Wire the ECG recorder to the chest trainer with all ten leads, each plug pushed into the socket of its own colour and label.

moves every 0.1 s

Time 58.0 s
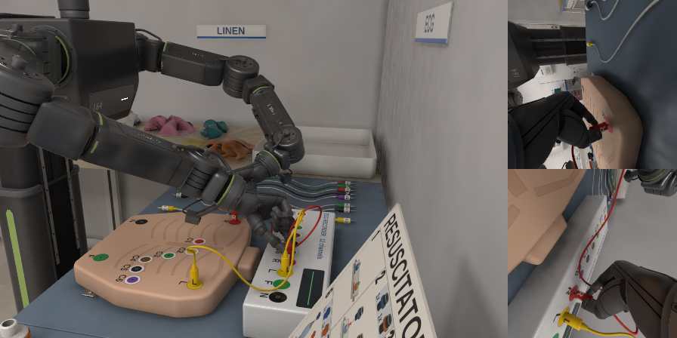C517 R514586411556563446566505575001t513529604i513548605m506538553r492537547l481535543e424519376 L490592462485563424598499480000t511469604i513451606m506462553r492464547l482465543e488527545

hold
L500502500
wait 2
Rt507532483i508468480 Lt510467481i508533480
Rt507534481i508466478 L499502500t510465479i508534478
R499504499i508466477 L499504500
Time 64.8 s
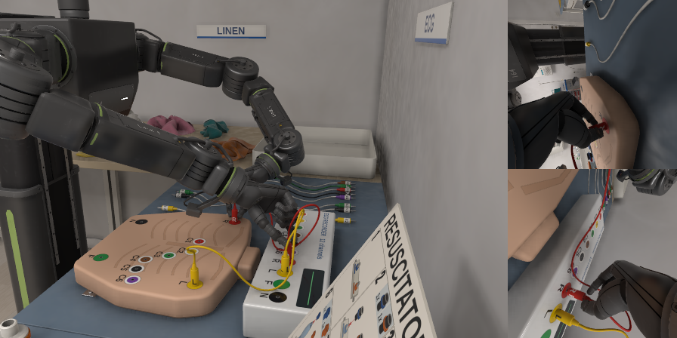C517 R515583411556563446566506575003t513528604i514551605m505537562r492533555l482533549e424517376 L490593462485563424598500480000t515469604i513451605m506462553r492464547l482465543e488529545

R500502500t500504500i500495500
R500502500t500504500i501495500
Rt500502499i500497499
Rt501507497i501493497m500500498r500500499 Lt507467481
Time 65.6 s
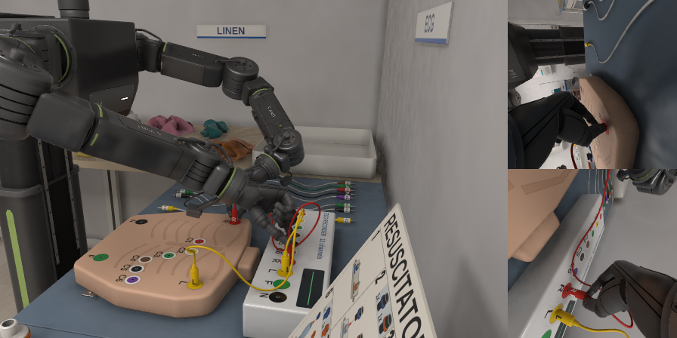C517 R515583411556563446566505575000t513532604i514546604m505537559r492533553l482533548e424517376 L489593462485563424598499480000t521465603i513452605m506462553r492464547l482465543e488529545

Ri503485494r500500498l500500498
R499503499i503485493m500500497r500500498
R498505498r500500498l500500498
R498507497
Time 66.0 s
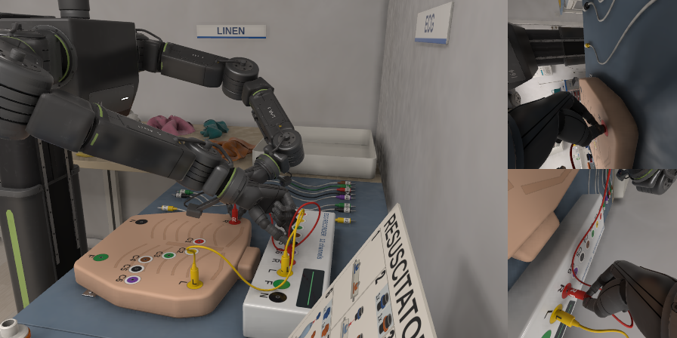C517 R515583411556563446566505575000t512532604i514545605m505537556r492533550l482533546e424517376 L489594463485564424598500480000t519466603i514455604m506462553r492464547l482465543e488529545

R498508496i503485493m500500498r500501498l500501498 Lt501472484i508531478
R498510496
R498512496
Rm500501498r499501499l500501499
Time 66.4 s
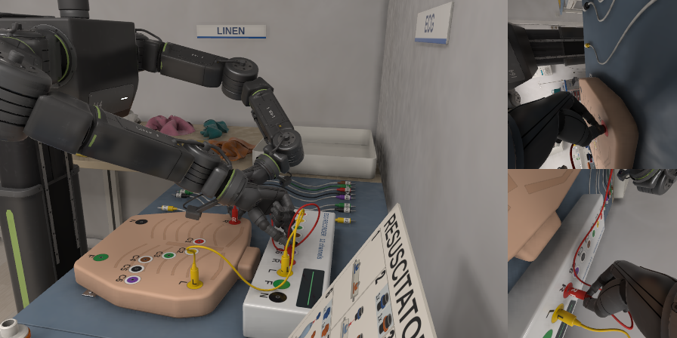C517 R515583410557562446566505575000t512532604i514546604m505537554r492534548l482534544e423518376 L489594463485563424598499480000t519466603i514455604m506462553r492464547l482465543e488529545

R499511497 Lt500471484
hold
hold
R499503499i503485494r500501499 L500500499t499480491i505522488
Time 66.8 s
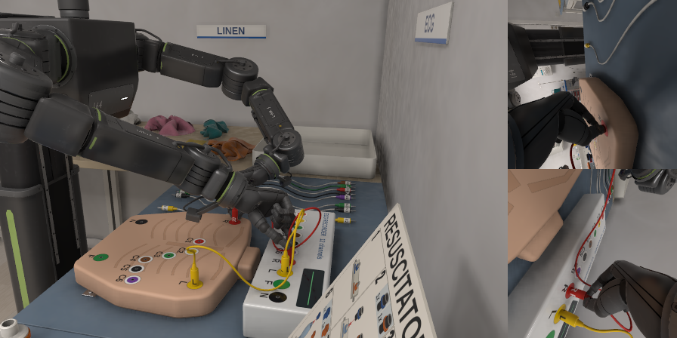C517 R515584410556563446566505575000t512532604i514546604m505538553r491535548l482535543e424518376 L489594463485564424598499480000t518466604i514455604m506462553r492464547l482465543e488529545

R500500500t502506497i501494497m500500502r500500501l501499502 L500500501t500495498i501506498
R500499500t501493500i500508500m500499506r500499505l500499503 Lt500501500i500499500
R499499501t500485501i499515501l501498506 L499499501t501502500i500498500
R495496503t500484501i499517501m500499507 L499496505t501503500i500498500
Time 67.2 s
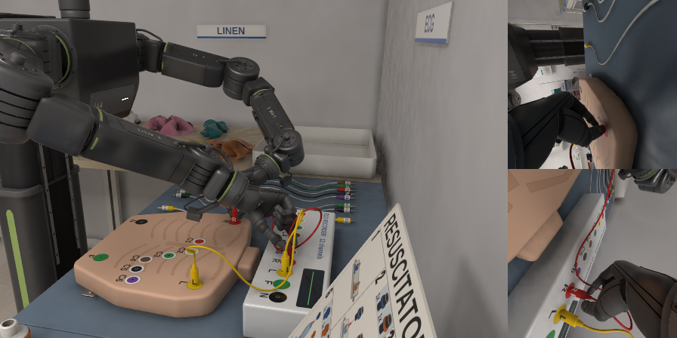C517 R515584410556563446566505575009t513524604i513555605m506537558r491534552l482533547e424518376 L490594463485564424598500480000t519467603i514453604m506462553r492464547l482465543e488529546

R491491506t500489501r500500502l500499503 L500490511t500504500i500498500
R483481512500500501500t500496500i499504500m500499503r500500502 L500479521500501498500t498509500i499492500m500500502r500500501l500500501
R476472519501499502500m500500502l500500501 L501468531502503496500t496514501i499487501m500501505r500503503l500500503
R468466531504498508500i500499500r500500502e490475496 L504462543506508490500t495512501i499489501m500501504r500502505l500501503e505455529
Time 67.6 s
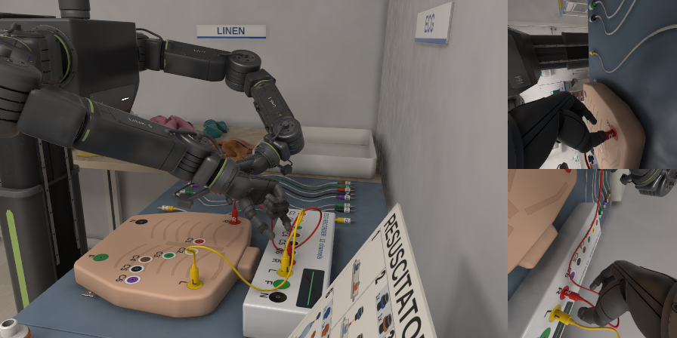C517 R509578414555565447566506575020t513517604i512563605m506536562r491534554l482533549e421516374 L490587470486565425598497478012t516477604i513443605m506463556r492466549l482465545e489524552

R462464542508496514500 L508460551511513484500m499501506r500501503l501502505
R458466552510495519500 L513464555514517479500i500497500r500500502l501502503
R457470560511495522500i500499500 L518469556516519477500t499502500m499500504r500500502
R458476566512495523500 L523475553516520476500t499501500m500500502l500500502
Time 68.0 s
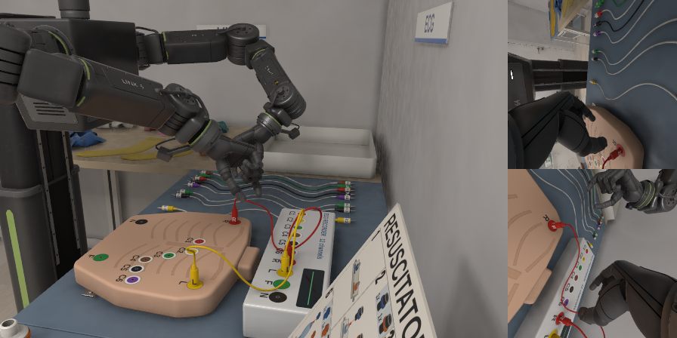C517 R496568430543579457560510579020t512517604i513562605m506537563r491534555l482533550e420507374 L494577487489578438590480460019t514482604i513439605m505463561r492467553l482467548e489506561

R461480570512494523500e531473518 L527480550516520476500r500500502
R463485573512494523500e538474523 L530485547516520477500m500500501r500500502
R465489575512494523500 L532489544516519477500
R466493577512495522500 L534492541516518477500
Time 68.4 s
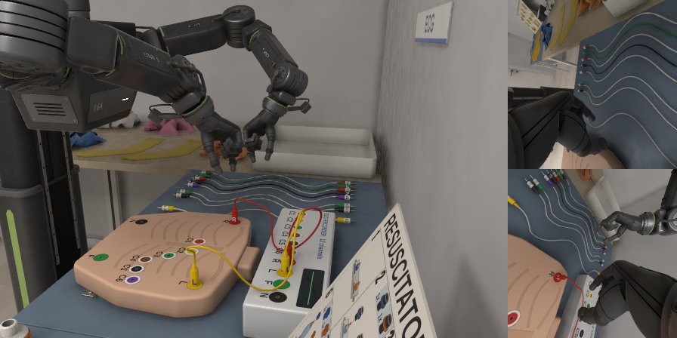C517 R484564454524592470552514584019t512517604i513561605m506537563r491534555l482533550e431499381 L504572503499589453572468438019t513483604i513438605m505463562r492467555l482467550e486494564

R467496578512495522500 L536495537516518477500r500500501
R469500578513495522500e548497541 L537498534516518477500
R471503579513495522500e548502544 L538501531516518478500e496483489
R472507579513495522500e546508547 L540503528515518478500
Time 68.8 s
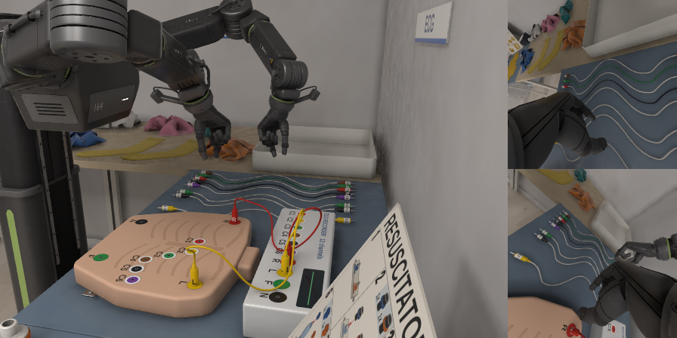C517 R473564479502598483544515589019t512517604i513561605m506537563r491534555l482533550e446496393 L516572514514594468550465420019t513483604i513438605m505463562r492467555l482467550e485488562

R474509580513495522500 L541505526515518478500
R475513580513495522500 L542508523515518477500
R477516580514494522500 L543510520515518477500
R479521579514495522500 L543514516515518476500
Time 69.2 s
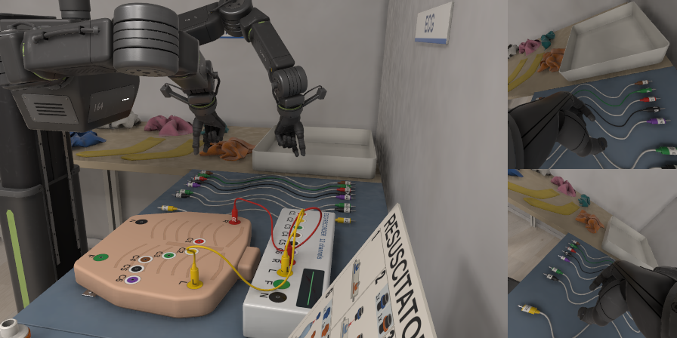C517 R465569504479598495535513593019t512517604i513561605m506537563r491534555l482533550e460503410 L530575522531593479525471408019t513483604i513438605m505463562r492467555l482467550e485486558

R481525577514495523500 L543517512515518476500e507517484
R484531575514495524500 L544522508516519476500e510531487
R486537572515495524500 L543527504516519476500e511542490
R490544566515495523500 L541533500515519476500e511551488
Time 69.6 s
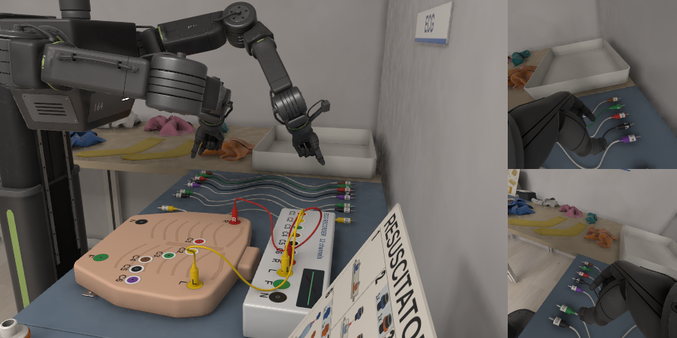C517 R459579528453588505526508596019t512517604i513561605m506537563r491534555l482533550e466521428 L545582525550586486499484401019t513483604i513438605m505463562r492467555l482467550e487493554

R494549557514496522500 L537537495514518477500e509556484
R497549542512497517500e479577541 L528538492511514481500e506555485
R499546528509498512500e474567533 L519536491508510487500e502552488
R500536515e476550522 L509530493e500541492
